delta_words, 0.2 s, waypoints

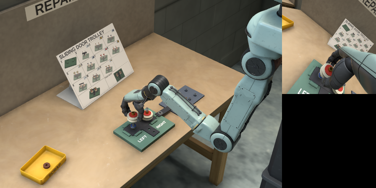R -21 1286 1479, -1 100 1, -74 -2 67, 50, tips 20 21 148, 31 90 150, 8 90 150, -14 52 68. Base. Camera 1390, 1 62 79, 100 -1 0

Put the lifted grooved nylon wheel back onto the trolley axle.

R down 3 tipaway 0 close 15t501514498i499493499m500493498r500500500 B500500500
